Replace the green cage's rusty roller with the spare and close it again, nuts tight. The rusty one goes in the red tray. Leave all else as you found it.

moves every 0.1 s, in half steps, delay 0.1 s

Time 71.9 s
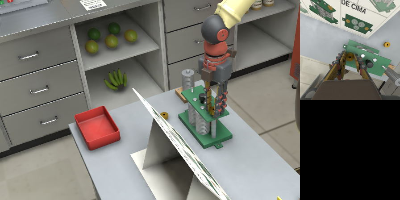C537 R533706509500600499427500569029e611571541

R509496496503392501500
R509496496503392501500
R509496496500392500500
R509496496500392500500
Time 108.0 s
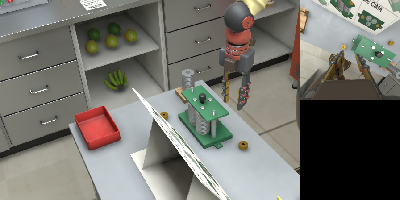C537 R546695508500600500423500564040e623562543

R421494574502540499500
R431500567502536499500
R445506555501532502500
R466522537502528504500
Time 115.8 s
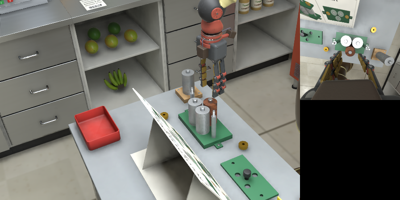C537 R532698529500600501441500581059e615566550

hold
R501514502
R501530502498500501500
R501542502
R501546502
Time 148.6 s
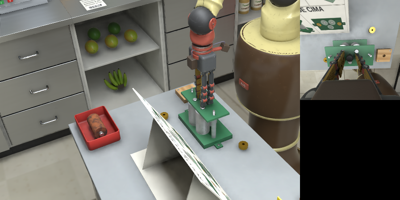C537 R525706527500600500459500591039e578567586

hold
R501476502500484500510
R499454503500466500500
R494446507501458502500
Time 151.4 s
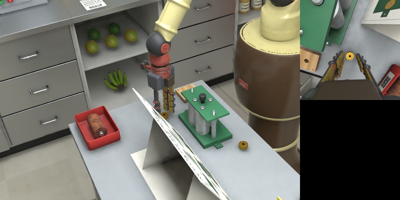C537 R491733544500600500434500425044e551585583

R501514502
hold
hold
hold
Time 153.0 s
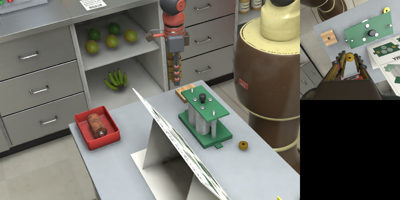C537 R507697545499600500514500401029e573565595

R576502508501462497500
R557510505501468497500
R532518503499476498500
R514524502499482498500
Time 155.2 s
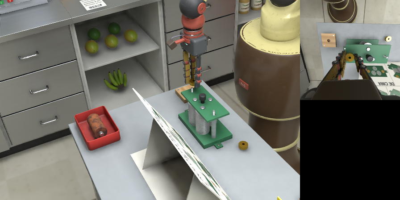C537 R519701544500600500547500412029e580563596

R495500498
R496500500
R496502502
R499506503
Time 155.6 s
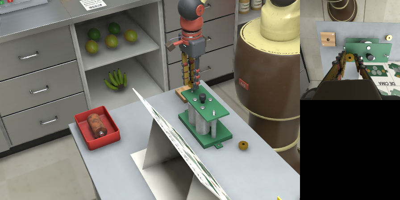C537 R518702543500600500547500412029e579564595

R501508502
R501506502
R501506502
R502506504
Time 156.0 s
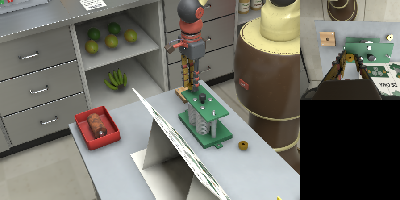C537 R518704543500600500547500412029e578564594

R502508504
R502506504
R502504504
hold
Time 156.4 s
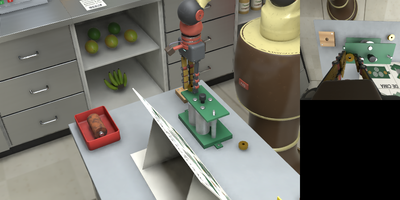C537 R518706543500600500547500412029e577565594

hold
R502504504499546498500
R502504504499592498500
R502504504499610498500
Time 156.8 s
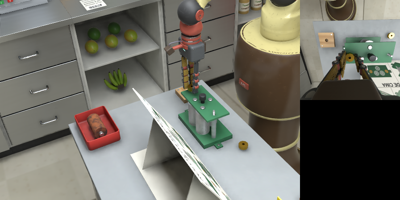C537 R518706543500600500534500406029e577565593

R502504504497610499500
R503504503497610499500
R503504503497612499500
R503504503497612499500
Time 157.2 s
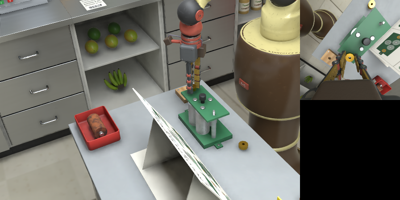C537 R518706543500600500454500411029e577565593

R503504503497612499500
R503504503497612499500
R503504503497612499500
R503504503497610499500
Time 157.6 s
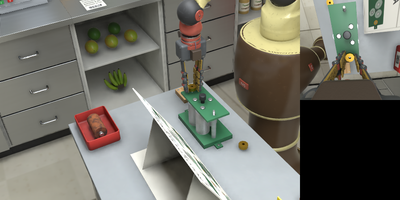C537 R517706543500600500403500475029e577565593

R503504503497610499500
R503504501499612498500
R504504500499612498500
R503504501497612499500
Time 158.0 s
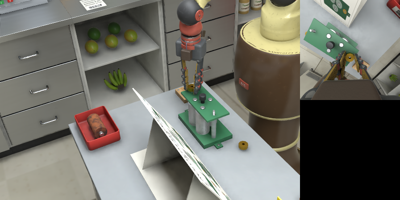C537 R517706543500600500416500555029e576565593

R503504501497612499500
R503504501497612499500
R503504501497610499500
R503504501497610499500
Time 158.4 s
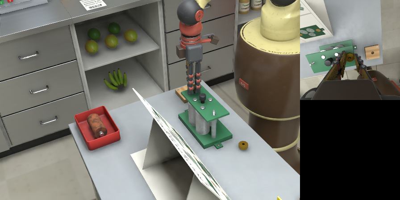C537 R518706543500600501485499599029e576565593

R503504501497612499500
R503504501497612499500
R503504501498612501500
R501504502498612501500
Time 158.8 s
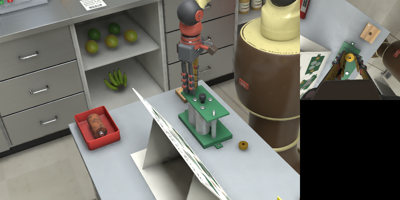C537 R518706543500600501563499578029e576565593

R501504502497612499500
R501504502497610499500
R501504502498610501500
R501504502498612501500
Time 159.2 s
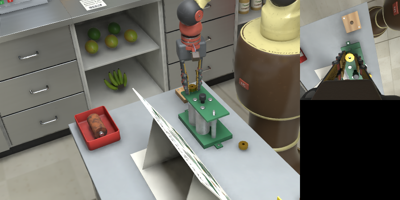C537 R518706543500600500600500505029e576565593

R501504502498604501510
R501504502500564500509
hold
R502504504498500501500
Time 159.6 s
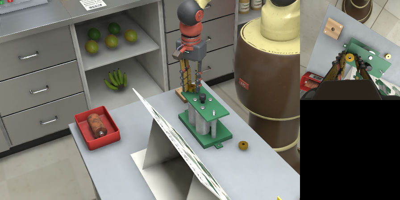C537 R518706543500600501581500441029e576566593

R502498504498488501500
R504494505500452500500
R502494504500412500500
R501494502500394500500
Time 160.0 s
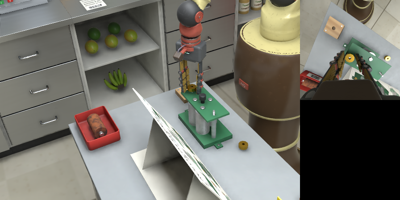C537 R518707543500600500589500454038e576566593

R501494502500392500500
R501496502500392500500
R502496504498392501500
R502496504499392503500
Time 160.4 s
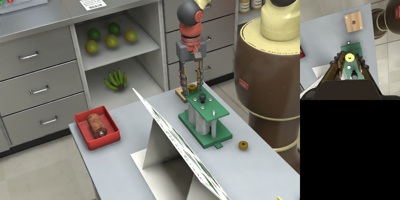C537 R518707543500600500594500533038e576565593

R500494504501392502500
R501494502502390499500
R501496502500390500500
R501498502500392500500
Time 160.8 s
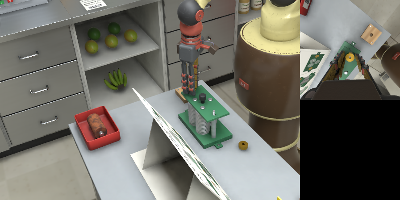C537 R518706543500600500540500592038e577565593

R502496504501392502500
R502494504501392502500
R502496504500392500500
R499496503500392500500
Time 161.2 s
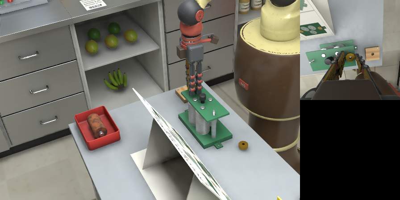C537 R518706543500600500469500595038e577565594

R499496503500392500500
R502496504501392502500
R502496504501390502500
R502494504500390500500
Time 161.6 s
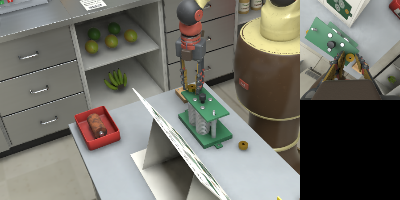C537 R518706543500600500405500532038e577565594

R501494502500392500500
R501496502501392502500
R501496502501392502500
R502496504500392500500
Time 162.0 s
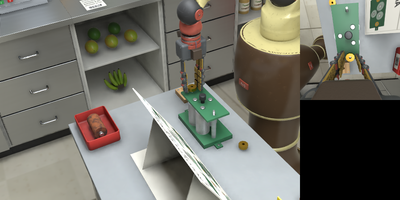C537 R518706543500600500412500452038e577565594

R502496504500398500482
R501496502500434500500
R501496502498472501500
hold
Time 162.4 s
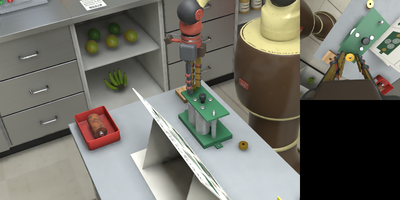C537 R518705543500600500463500407038e577565594

hold
hold
hold
hold
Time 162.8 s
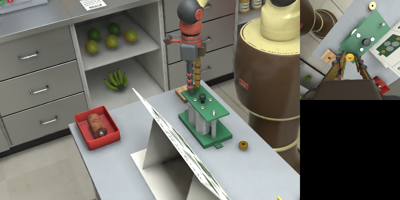C537 R518705543500600500466500406030e577565594

R502498504500542500500
R502498504500586500500
R502498504499602498500
R502498504499602498500
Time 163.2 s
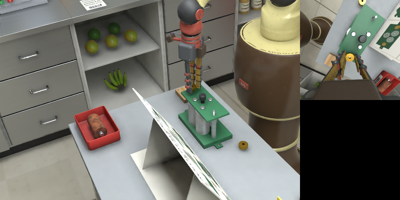C537 R518705543500600500439500421029e577565594

R502498504499600498500
R502498504499600498500
R503498503499602498500
R503498503499602498500
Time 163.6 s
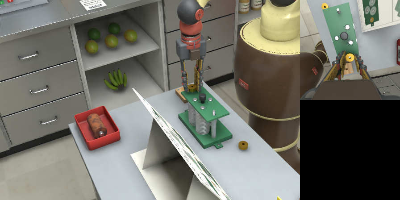C537 R518706543500600500401500486029e577565594

R503498503499602498500
R503498503497602499500
R503498503497602499500
R503498503497602499500
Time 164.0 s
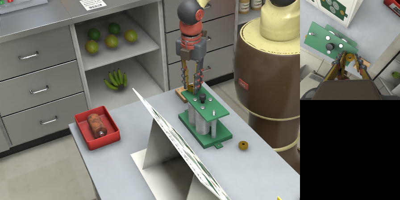C537 R517706543499600500420499559029e577565594

R503498503497602497500
R505498502497602497500
R505496502497602499500
R504496500497600499500
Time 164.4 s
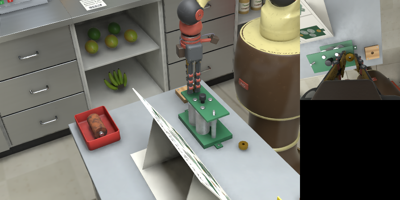C537 R517706543499600501484499599029e577565594

R504498500497600499500
R504498500497602499500
R504498500496602500500
R504498500496602500500
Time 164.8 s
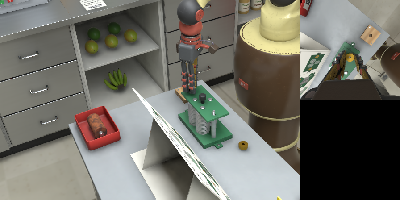C537 R518706543500600501557499582029e577565593

R503496501497602499500
R502496499497602499500
R502496499498602501500
R502496499498602501500
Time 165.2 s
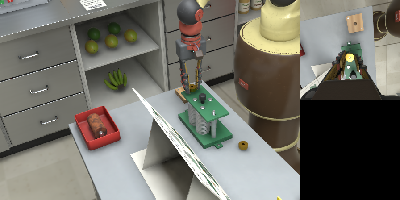C537 R518706543500600501598500518029e577565594

R502496499497602499500
R502496499498594501510
R500496500498556501509
hold
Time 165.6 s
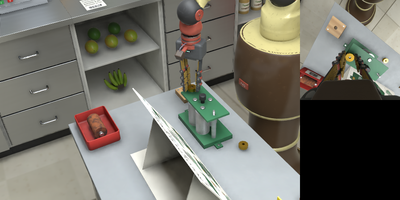C537 R518706543500600501584500446029e577565593

R500496500498500501500
R501496502498488501500
R502498504500450500500
R502498504500412500500
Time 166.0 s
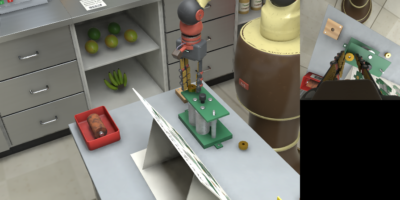C537 R518706543500600500582500443038e577565594

R501496502500394500500
R499496503500392500500
R499496503500392500500
R502498504500392500500
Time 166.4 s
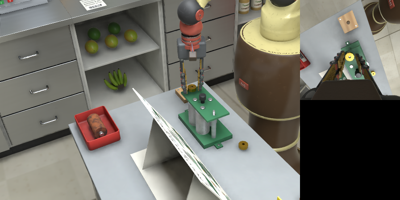C537 R518706543500600500600500502038e577565594

R502498504500390500500
R502498504500390500500
R501496502500392500500
R501496502501392502500
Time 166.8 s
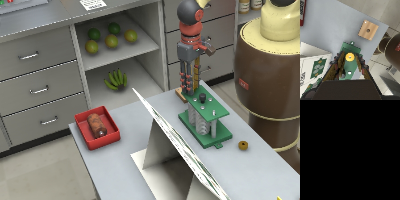C537 R518706543500600500557500582038e577565594

R502496504501392502500
R502498504500392500500
R502498504500392500500
R499498503500392500500
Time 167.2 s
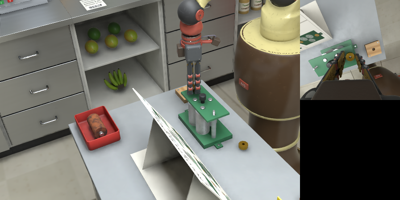C537 R518706543500600500479500598038e577565594

R501496502500392500500
R501496502501390502500
R502496504501390502500
R502498504500392500500
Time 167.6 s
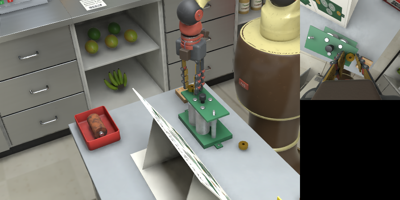C537 R518706543500600500414500551038e577565594

R501498502500392500500
R501498502501392502500
R502496504501392502500
R502496504500392500500
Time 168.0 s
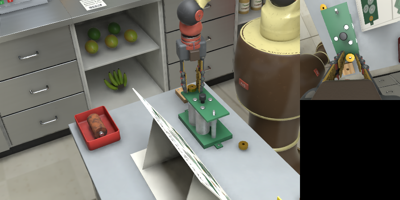C537 R518706543500600500404500471038e577565593

R501496502500392500500
R499498503500398500482
R501498502500434500500
R502496504498472501500
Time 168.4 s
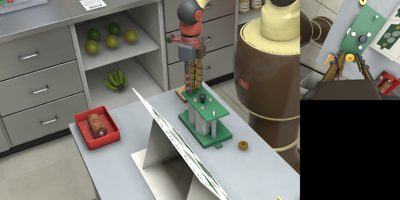C537 R518706543500600500455500411038e577565593

R502496504
hold
hold
hold
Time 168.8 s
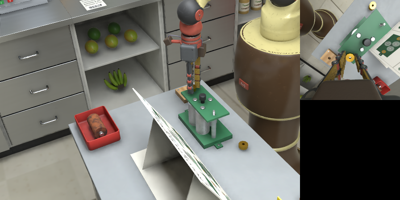C537 R518706543500600499466500406031e577565594

hold
hold
R501498502500542500500
R501498502500586500500
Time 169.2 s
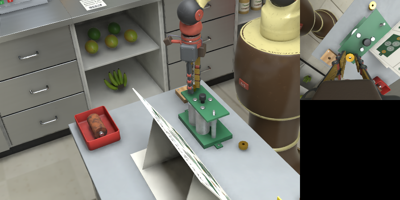C537 R518706543500600500466500406030e577565594

R501498502500600500500
R501498502499600498500
R502498504499602498500
R502498504500602500500
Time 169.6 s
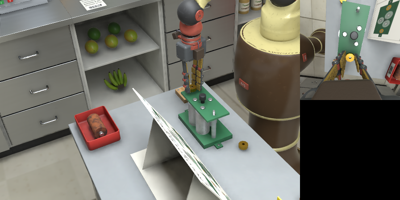C537 R518706543500600500414500450029e577565593

R502498504499602498500
R502498504497602499500
R503498503497602499500
R503498503499602498500
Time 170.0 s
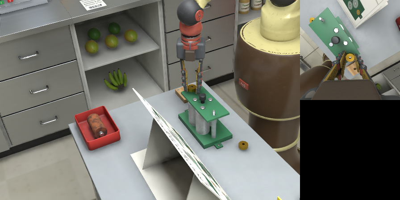C537 R518706543500600500403500525029e577565594

R503498503499602498500
R503498503497600499500
R503498503497600499500
R503498503499602498500
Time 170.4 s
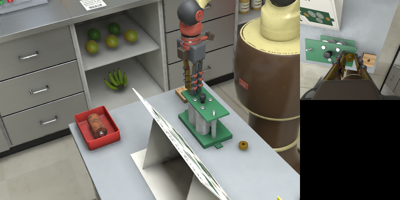C537 R518706543500600500448500585029e577565593

R503498503499602498500
R503498503497602499500
R503498503497602499500
R503498503497602499500
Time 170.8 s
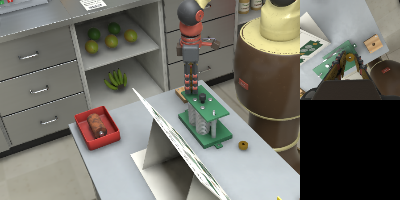C537 R517706543499600501522499597029e577565593

R503498501497602499500
R503498501497602499500
R503498501496602500500
R503498501496600500500
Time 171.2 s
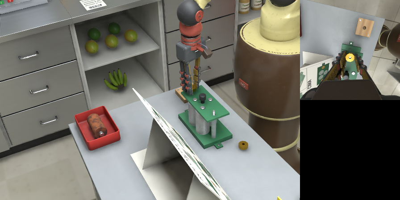C537 R518706543500600501584499554029e577565593

R503498501498600501500
R503498501498602501500
R503498501498602501500
R503498501498594501510
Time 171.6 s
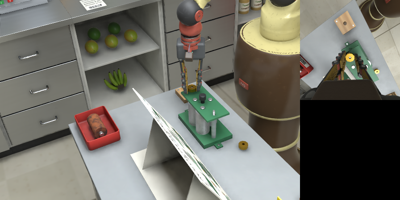C537 R518706543500600501598500480029e577565593

R503498501498558501509
R503496501498518501500
R503496501498498501500
R503496501498488501500
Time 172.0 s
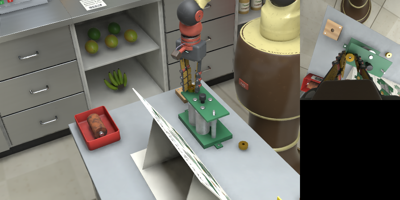C537 R518706543500600501580500439029e577565593

R503496501498450501500
R503496501498410501500
R503498501498392501500
R501496502500390500500
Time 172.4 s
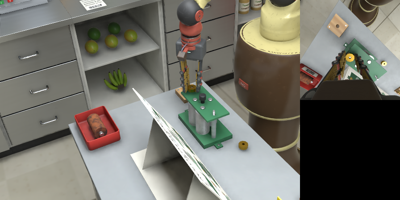C537 R518706543500600500596500471032e577565593

R499496503500392500500
R499496503500392500500
R500498504500390500500
R501496502500390500500
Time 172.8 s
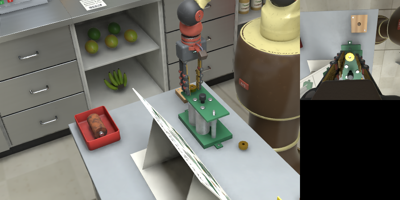C537 R518706543500600500586500551038e577565593

R501496502498392501500
R501496502499392503500
R502498504501392502500
R502498504501392502500
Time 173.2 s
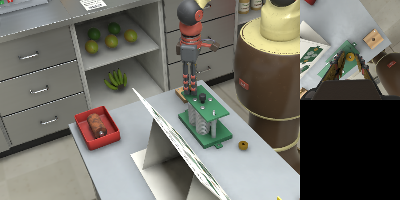C537 R518706543500600500520500598038e577565594

R501498502500392500500
R501496502500392500500
R499496503501390502500
R500496504501390502500
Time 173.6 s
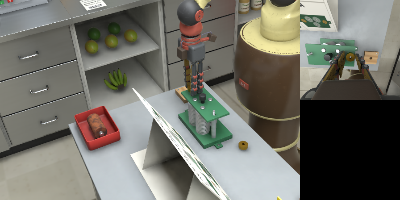C537 R518706543500600500442501581038e577565593

R502496504501392502500
R502496504500392500500
R502498504500392500500
R501498502501392502500
